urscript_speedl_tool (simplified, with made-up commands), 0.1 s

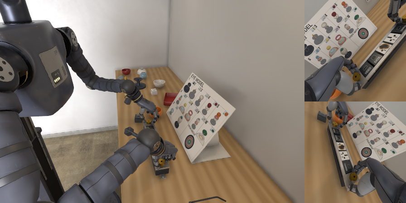R 34 551 486, -1 100 -1, 60 2 80, 33, tips 15 23 124, 24 72 125, 6 72 125, -10 40 59, -22 40 53. L -22 550 767, 0 100 1, -100 0 9, 30, tips 14 -24 123, 24 -69 125, 6 -69 124, -10 -41 57, -22 -41 51. Base. Camera 610, 0 49 87, 100 1 0

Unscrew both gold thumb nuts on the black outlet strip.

right: speedl(in_tool([0.005, 0.009, 0.002, -0.06, -0.03, 1.97]), a=5)
right: rq_move(165)
right: set_thumb([0.000, 0.000, 0.000])
right: set_index([0.000, 0.000, 0.000])
right: set_middle([0.000, 0.000, 0.000])
right: set_ring([0.000, 0.000, 0.000])
right: set_little([0.000, 0.000, 0.000])
left: speedl(in_tool([0.000, 0.000, 0.000, -0.01, -0.01, 1.98]), a=5)
left: rq_move(166)
left: set_thumb([0.000, 0.000, 0.000])
left: set_index([0.000, -0.016, 0.010])
left: set_middle([0.000, 0.000, 0.000])
left: set_ring([0.000, -0.019, 0.016])
left: set_little([-0.010, -0.007, -0.008])
set_base([0.000, 0.000, 0.00])
